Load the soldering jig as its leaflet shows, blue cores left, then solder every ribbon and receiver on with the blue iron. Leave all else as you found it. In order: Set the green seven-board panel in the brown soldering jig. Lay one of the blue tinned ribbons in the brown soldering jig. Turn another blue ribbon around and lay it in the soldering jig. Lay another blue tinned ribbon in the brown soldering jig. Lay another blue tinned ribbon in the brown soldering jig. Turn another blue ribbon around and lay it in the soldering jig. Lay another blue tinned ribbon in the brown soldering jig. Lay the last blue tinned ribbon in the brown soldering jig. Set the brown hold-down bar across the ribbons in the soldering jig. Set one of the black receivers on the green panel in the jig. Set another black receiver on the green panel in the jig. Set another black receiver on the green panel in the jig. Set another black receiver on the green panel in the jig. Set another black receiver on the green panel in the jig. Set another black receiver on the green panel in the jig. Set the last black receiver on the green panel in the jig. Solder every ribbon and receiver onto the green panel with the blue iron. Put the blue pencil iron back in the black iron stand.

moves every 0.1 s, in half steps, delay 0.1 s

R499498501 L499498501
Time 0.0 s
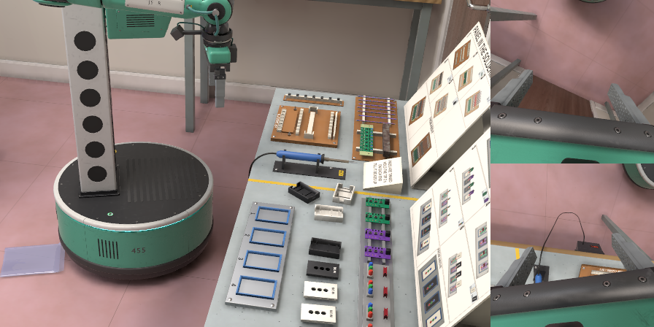C531 R487673617499600500483500599110e395609626 L532652775499600500483500598110e506609864

B500498499
B501491496
R497498500 B503482493
B505473489
L499500496 B506465485
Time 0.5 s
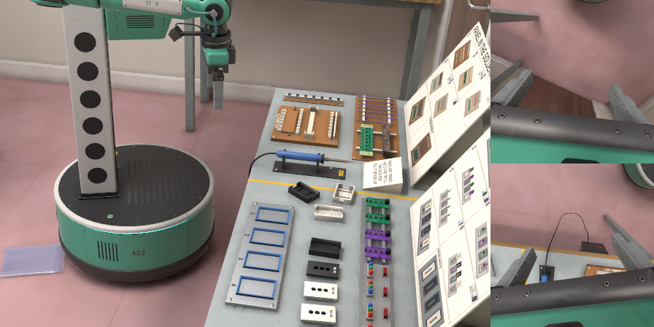C531 R486673610499600500485500599110e394609620 L534652767499600500485500599110e510609855

B507457482
B508450479
B508444476
B509439474
B509435473
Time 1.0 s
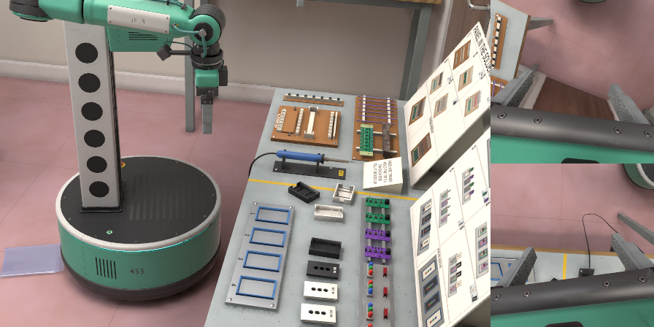C531 R482673581499600500492500600110e391609601 L541652735499600500492499600110e521609829

B510432471
B510431470
B510429470
B510431471
B510434472
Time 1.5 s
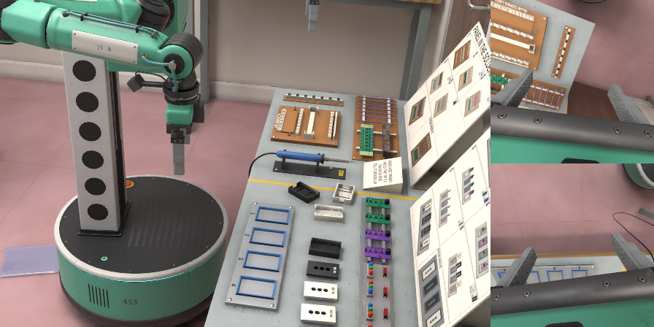C531 R472674539499600500502500600110e384609569 L547652686499600501502499600110e537609782

B510436472
B509440475
B508445477
B507453480
B506460483
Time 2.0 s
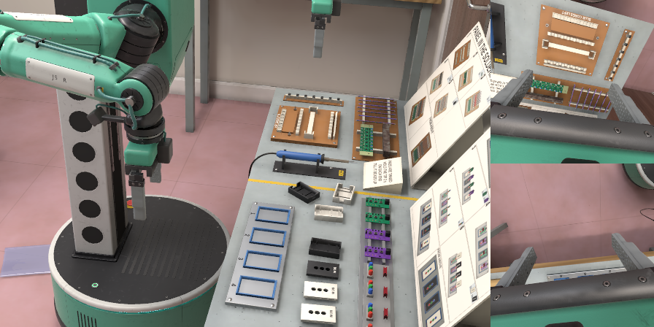C531 R459674501499600500512500599110e372609537 L548652640499600501512499599110e548609732

B505468486
B504477490
B503486494
hold
hold
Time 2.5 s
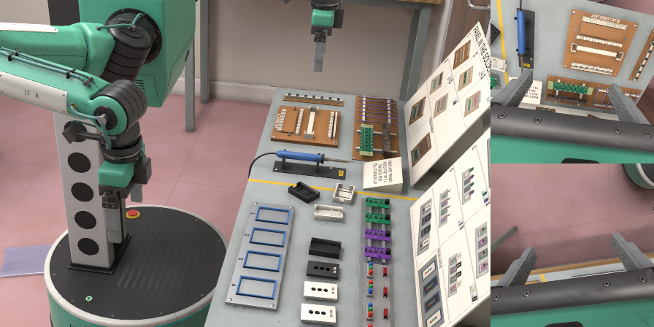C531 R454673490499600500516500599110e369609528 L547652625499600501515499599110e550609718

hold
hold
hold
E503500
L498498504 E520503
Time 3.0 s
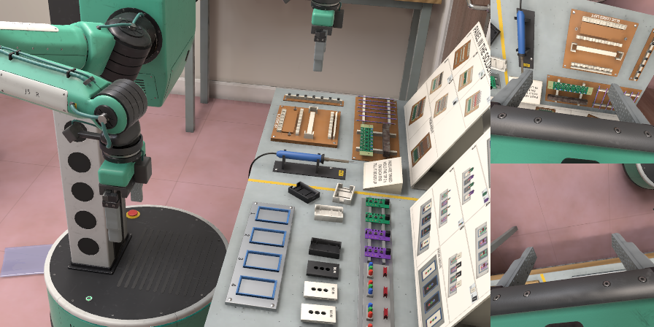C531 R454673490499600500515500599110e369609528 L547652625499600501515499599110e551609717

E549507
R498496503 E584512
E614516
E631519
E633519
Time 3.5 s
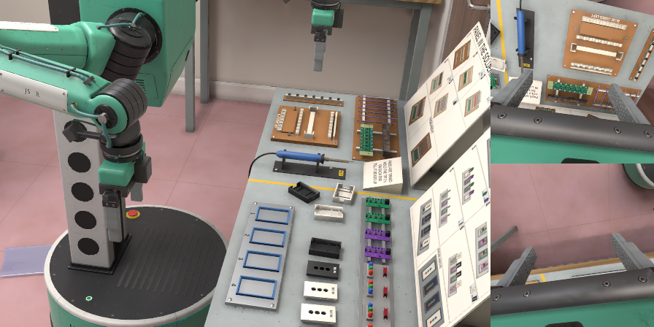C531 R454673490499600500515500599110e369609528 L547652626499600501515499599110e551609718

E617517
E589513
hold
hold
hold
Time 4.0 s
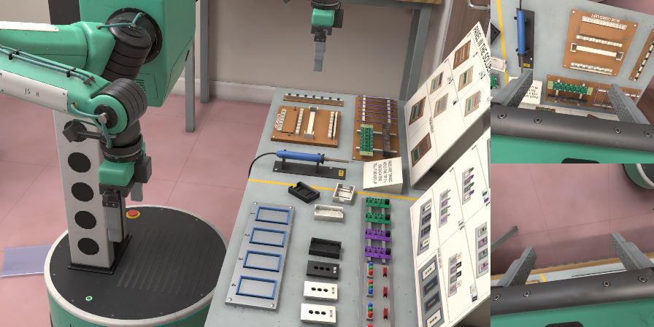C531 R454673490499600500515500599110e369609528 L547652626499600501515499599110e550609718

hold
hold
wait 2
L505548503500494500500
L513594502500482500460
L529600502500460500460
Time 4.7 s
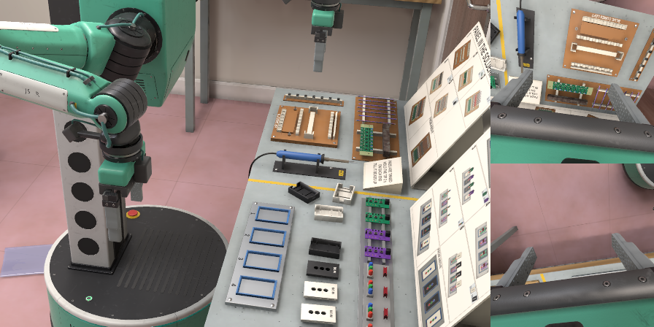C531 R453673490499600500515500599110e369609528 L548658626499600501512499599110e552614718

L547568503498438498460
L558556503498422498460
L564556502500414500475
L567558501500410500500
L567558501500410498500e502520491
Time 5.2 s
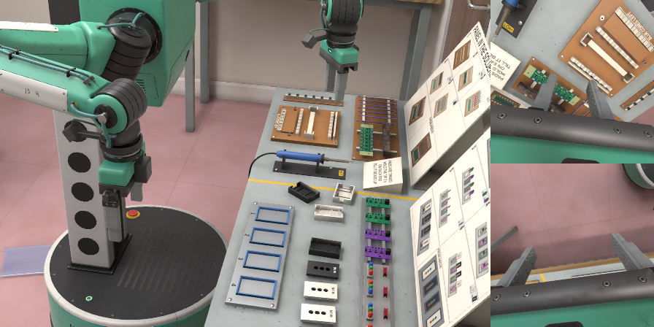C531 R454673490499600500515500599110e369609528 L560676626499600500458499591044e553620718

L565564501500412498500e503524485
L564568502500414498500e503530483
L558562503500422498500
L545550503500438498500
L527532503498462498500
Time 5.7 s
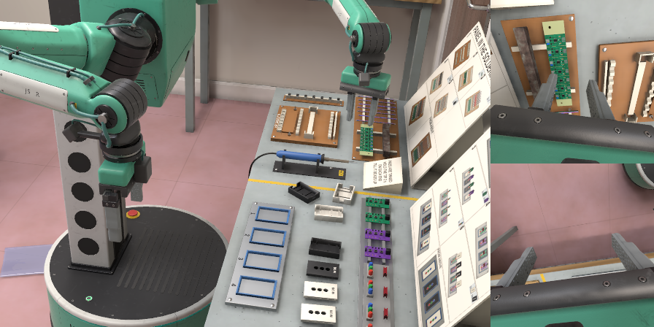C531 R454673490499600500515500599110e369610528 L577693625499600501406499534044e554628715

L513520502498480500500
L504510501
L500506500
L498502502500500498500
hold
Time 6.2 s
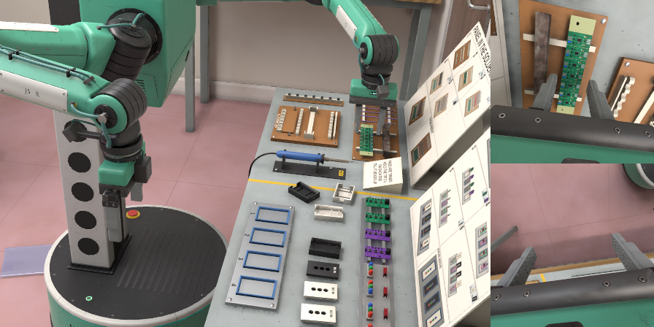C531 R454673490499600500515500599110e369610528 L581699625499600500401499516044e554631714

L498498502
hold
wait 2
L496496503
hold
hold
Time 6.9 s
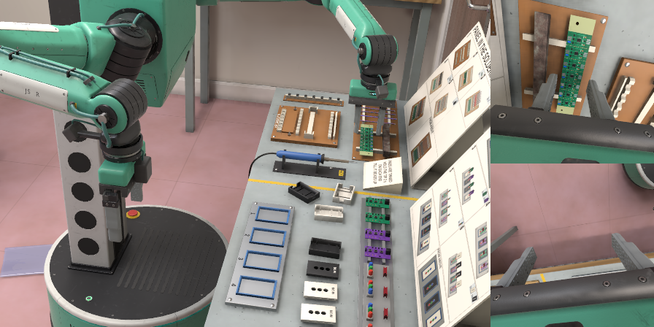C531 R454673490499600500515500599110e369610528 L581699625499600500401499515044e554631714

hold
L498510502
L500522500
L500524500500500502500
L500516500
L498506500
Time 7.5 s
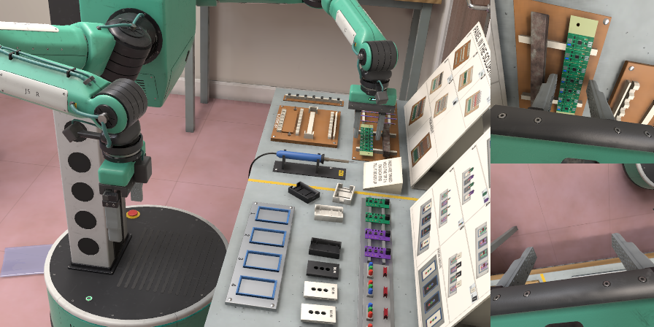C531 R454673490499600500515500599110e369610528 L581703625499600500401498516044e554633713

hold
hold
hold
L498498502500500500486
hold
hold
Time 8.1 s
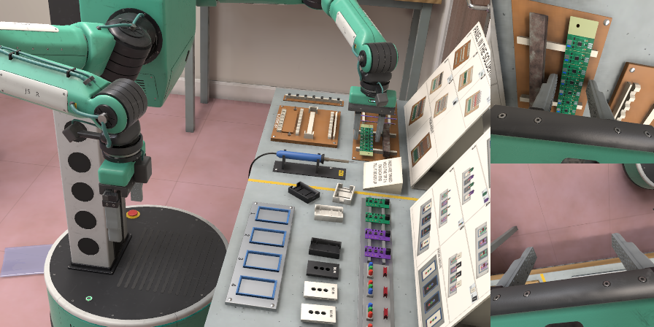C531 R454673490499600500515500599110e369610528 L581703625498600500401498515033e554633713

hold
hold
L498498502500500498497
hold
L498498502500500500500
hold
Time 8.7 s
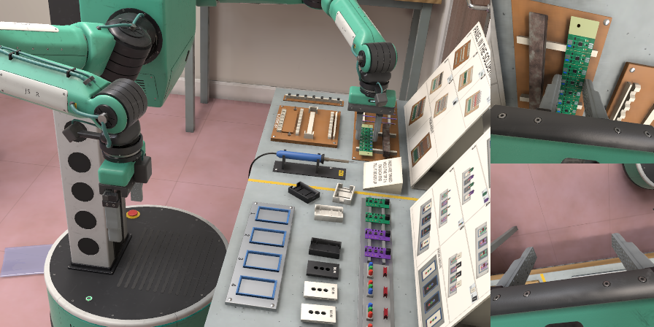C531 R454673490499600500515500599110e369610528 L581703625499600500401499515031e554633713

L500496502
L498490502
L496480503
L491476504
L491480506
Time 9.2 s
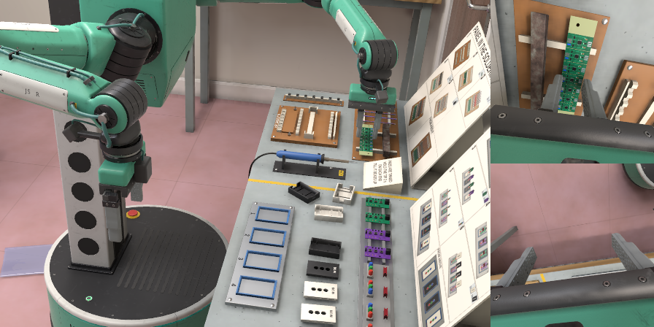C531 R454673490499600500515500599110e369610528 L581700625499600501401499515029e554632714

hold
L498498502
L498498502500500500516
hold
hold
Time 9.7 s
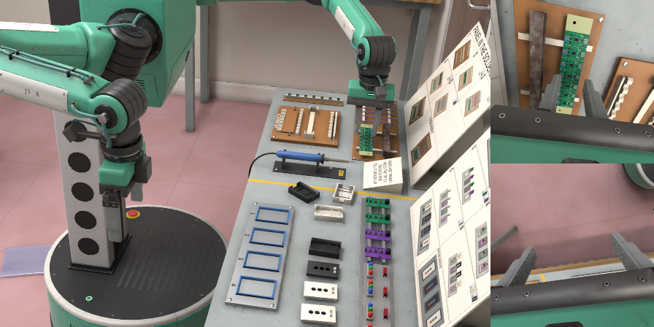C531 R454673490499600500515500599110e369610528 L580699626499600501401499516043e554631714

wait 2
L502504500
L506510499
L504516499
L500516500
L498512500
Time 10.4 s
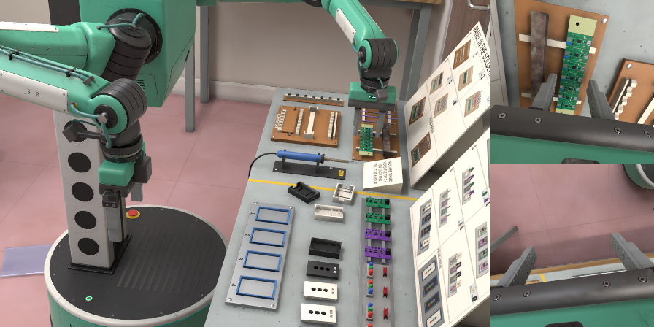C531 R454673490499600500515500599110e369610528 L581701625499600501401499515045e554632713

L498506502
hold
hold
hold
L498498502500500500484
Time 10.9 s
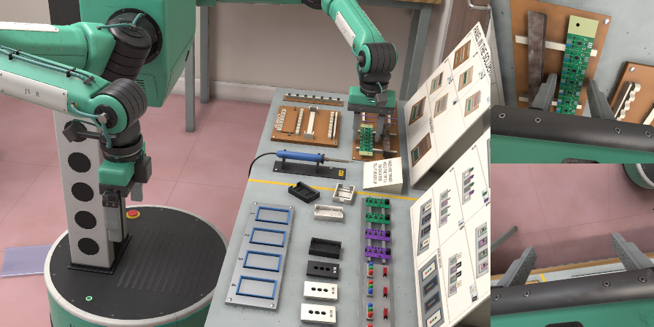C531 R454673490499600500515500599110e369610528 L581703625499600501401499516045e554634713

hold
hold
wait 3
L498490500
L498480502
L491470506
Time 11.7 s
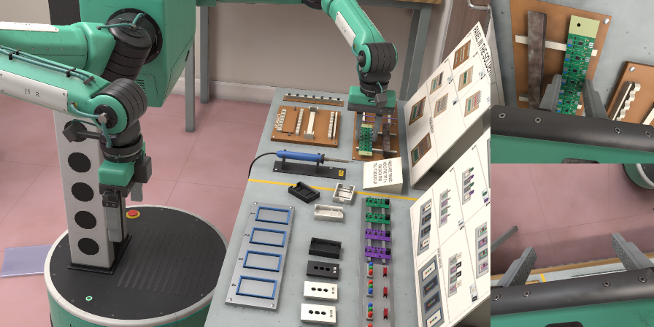C531 R454673490499600500515500599110e369610528 L581703625499600501401499516031e554633713

L476468511
L446472525
L416478539
L395486549
L382494554
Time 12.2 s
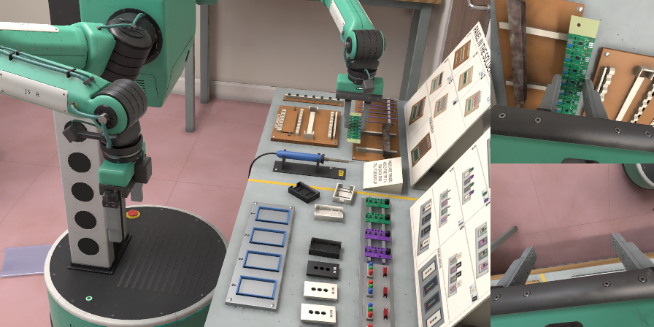C531 R454673490499600500515500599110e369610528 L571696630499600501401499516031e554629720

L378498554
L382500554e494488544
L395500547e494486534
L416500539
L446504525
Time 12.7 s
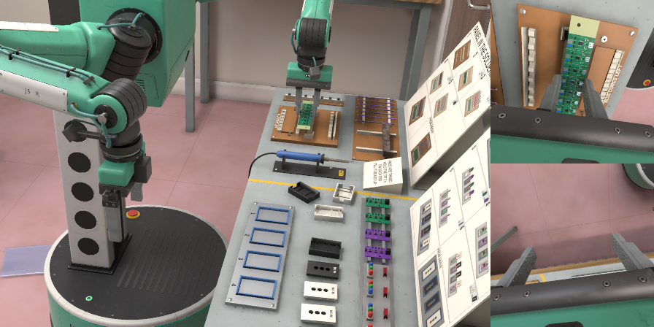C531 R454673490499600500515500599110e369610528 L539696644500600501401500516031e553624735

L472510514
L487512507
L494508503
hold
hold
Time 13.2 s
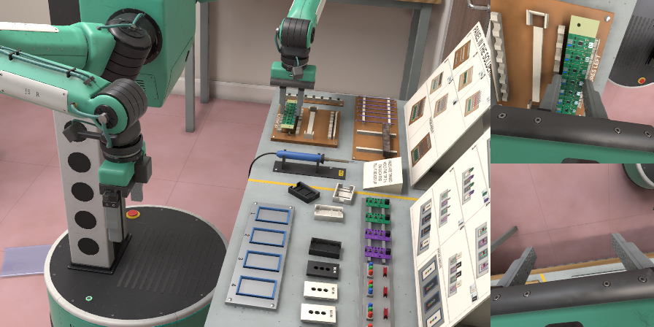C531 R454673490499600500515500599110e369610528 L534698647499600501401499515031e553626736

hold
L501504504500500502500
L501508504
L501512504
L498512502
L498510502
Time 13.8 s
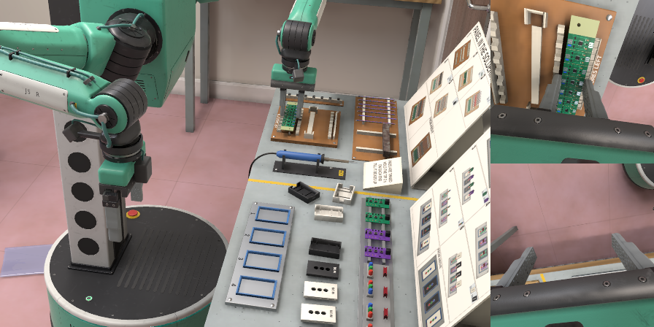C531 R454673490499600500515500599110e369610528 L534700647498600501401498515031e553627736

L498506502
hold
hold
L498498502500500500506
hold
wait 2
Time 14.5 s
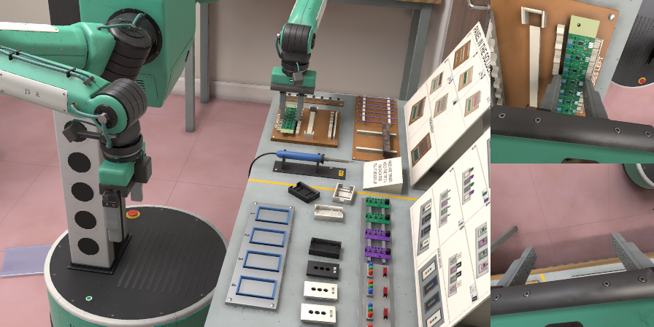C531 R454673490499600500515500599110e369610528 L534701647498600501401498515031e553628736

hold
hold
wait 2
L498490500
L500482502
L509476502500506500500
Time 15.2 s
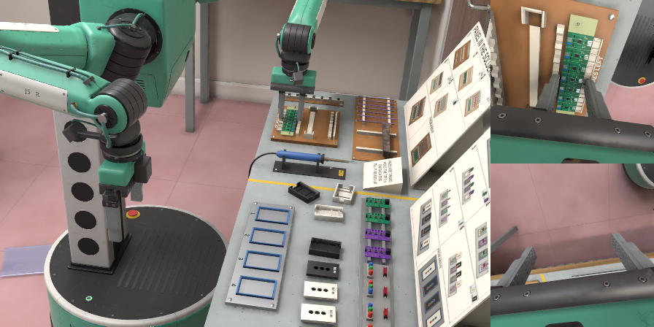C531 R454673490499600500515500599110e369610528 L534701647498600501401498515037e553628736

L521476504500518500476
L552486504500540498500
L582494504500562498500
L605498506500576500500
L615498506498584500500e500508508
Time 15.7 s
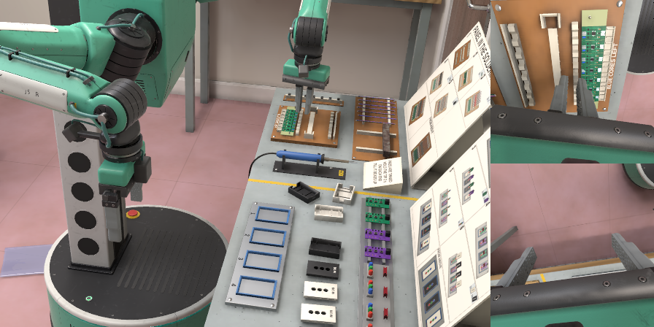C531 R454673490499600500515500599110e369610528 L545697647499600502409498542013e553627738

L622498507498590498500
L622498507500592498500
L619498505500592498500
L615500506500588498500
L601502507500578498500
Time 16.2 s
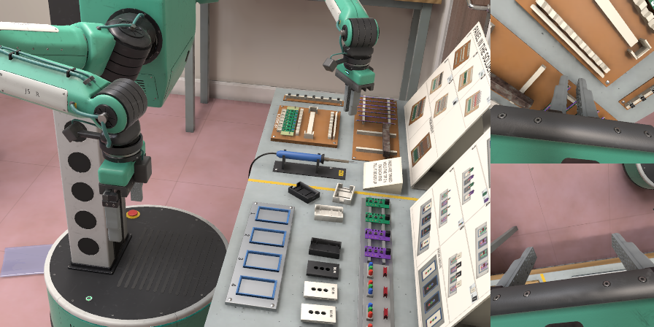C531 R454673490499600500515500599110e369610528 L579697648499600501473499596013e553631736

L580504505500562500500
L551510502500542500500
L525516501500522498500
L509514502
L502508502
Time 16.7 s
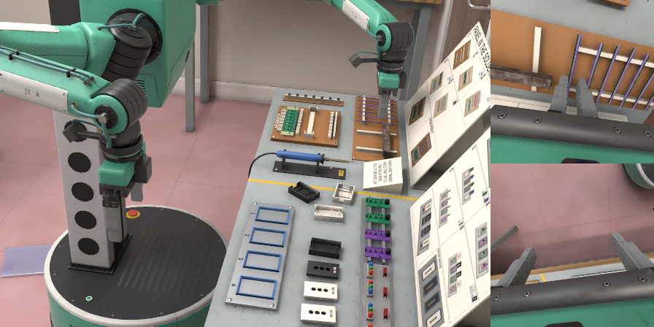C531 R454673490499600500515500599110e369610528 L595700649499600501514500599013e554634732

hold
hold
hold
L498504498
L497510496
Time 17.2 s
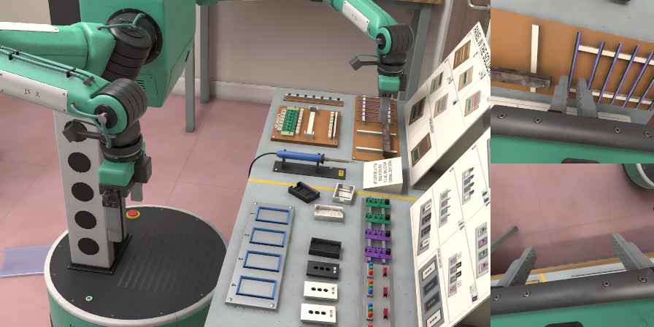C531 R454673490499600500515500599110e369610528 L595701648499600500514500599013e554635731

L498514498
L500514500
L498512502
L498508502
hold
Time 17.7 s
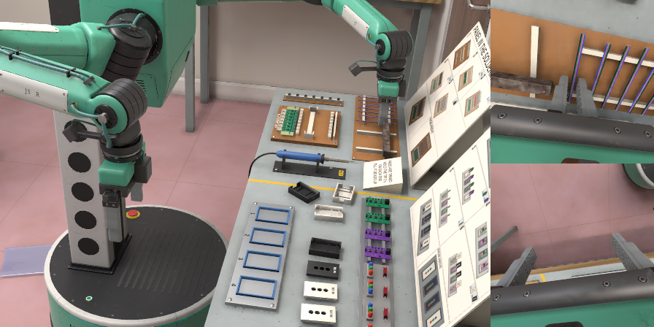C531 R454673490499600500515500599110e369610528 L595705648499600500514500599013e554637731

hold
L498498502498500500493
hold
hold
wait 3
L498490502
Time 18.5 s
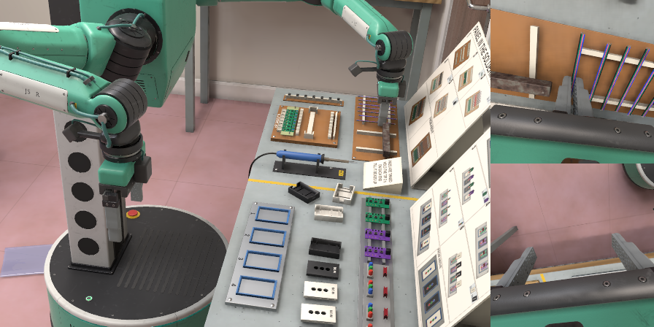C531 R454673490499600500515500599110e369610528 L595705648499600500514500599005e554637731

L498480500
L491470498
L478466492
L449470481
L423478470500502500500
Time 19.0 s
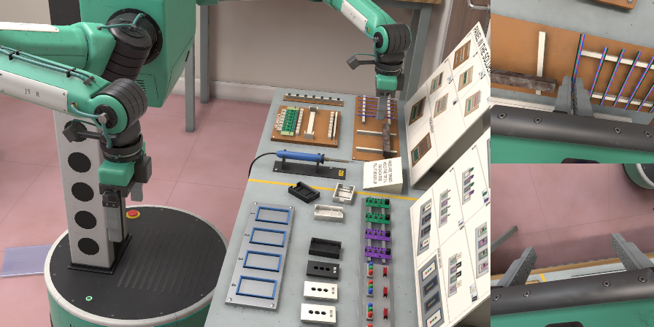C531 R454673490499600500515500599110e369610528 L592699647499600500514500599005e554634731

L401488462e500482490
L392494458
L390498456
L392500458
L405504462500502502500
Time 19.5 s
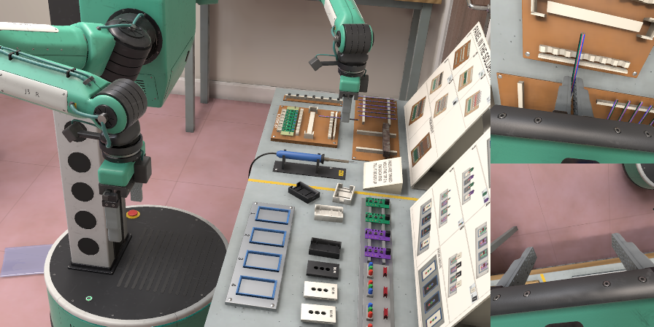C531 R454673490499600500515500599110e369610528 L563697635499600500515500599005e554630727

L425508470
L449514481
L474518493
L490514500
L496508501
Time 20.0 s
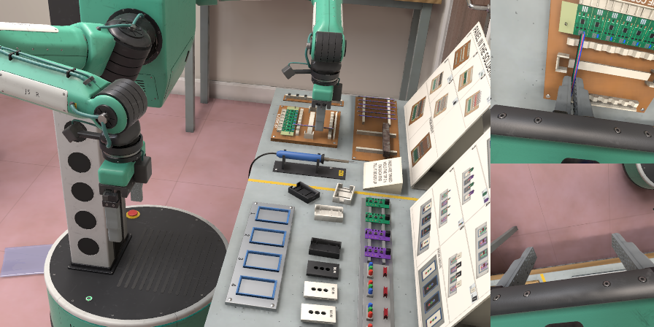C531 R454673490499600500515500599110e369610528 L551700630499600501515500599005e555632722

L498504500
hold
hold
hold
L500500502498500500500
L502504502
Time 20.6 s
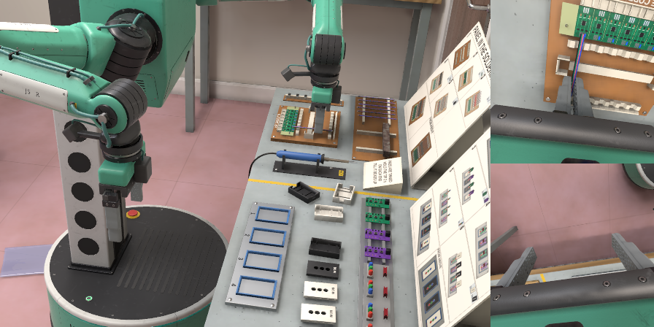C531 R454673490499600500515500599110e369610528 L551701630498600500515500599005e555633722

L500506502
L498508500
L498506500
L498504502
hold
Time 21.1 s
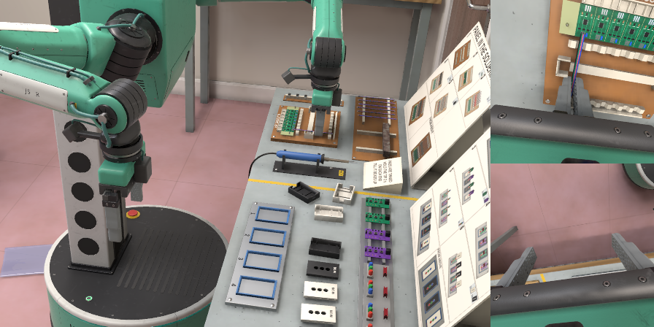C531 R454673490499600500515500599110e369610528 L551703630498600500515500599005e555634722

hold
hold
L500498502500500500504
hold
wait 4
L498490500
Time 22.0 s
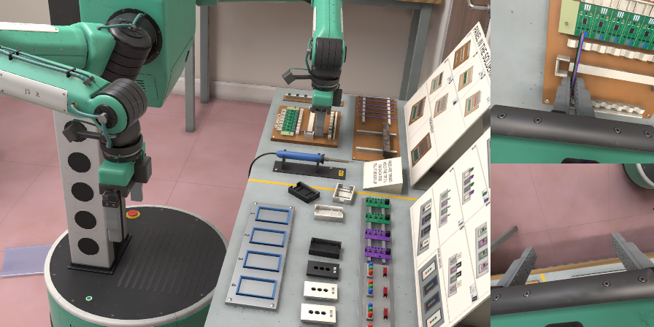C531 R454673490499600500515500599110e369610528 L552703630498600500515500599007e555634722

L498480502
L505472507
L517468515500500500506
L541474531
L567484550500500498500
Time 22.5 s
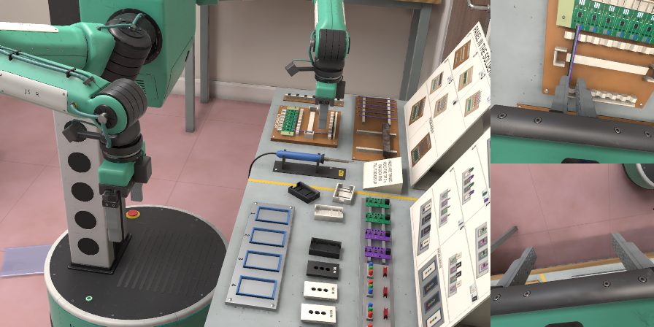C531 R454673490499600500515500599110e369610528 L554698632498600500516500599014e555631724

L586494565
L593498567
L595498569e494496542
L593498567e495500536
L581504560e495502527
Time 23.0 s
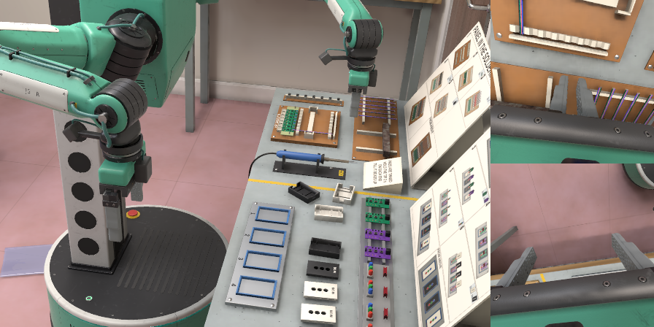C531 R454673490499600500515500599110e369610528 L580697649498600500516501599013e553631738

L567510550e496510521
L543516532502500498500
L522518518
L505516507
L500508502
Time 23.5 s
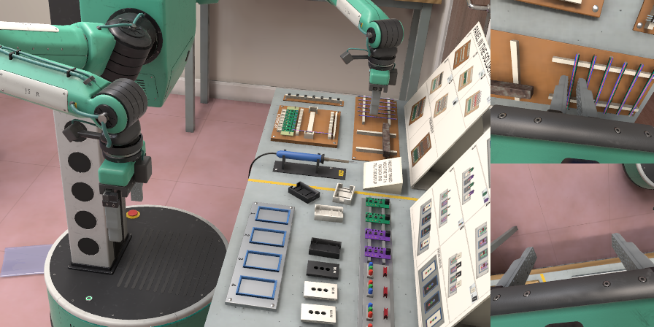C531 R454673490499600500515500599110e369610528 L590701657499600500516500599013e553633741

L498502500
hold
hold
L498506502
L498514502
L496514503
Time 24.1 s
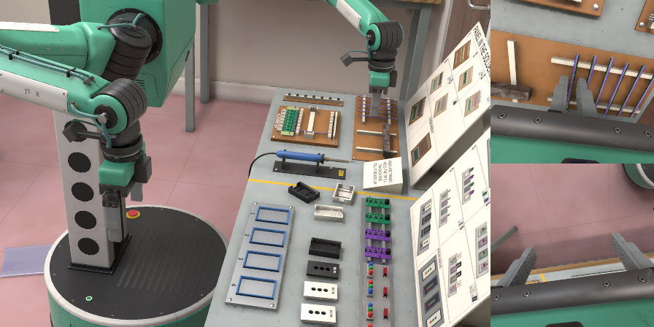C531 R454673490499600500515500599110e369610528 L590702657499600500516500599013e553634741

L498508502
L498504502
hold
hold
L498498502500500500493
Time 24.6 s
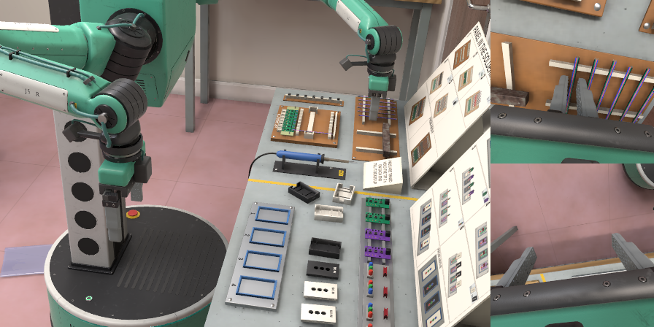C531 R454673490499600500515500599110e369610528 L590705657499600500516500599013e553635741

hold
hold
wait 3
L498488500
L498480500
L496470499498492500500
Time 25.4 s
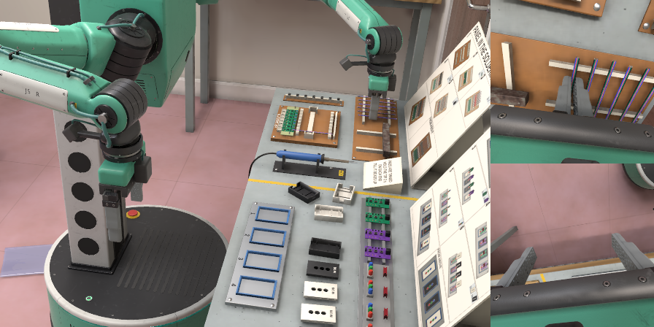C531 R454673490499600500515500599110e369610528 L590703657499600500516500599005e553634741

L489468498498480500500
L480470492500456500500
L469476486500434500500
L461486479498416500500
L459494477498406498500e500486492
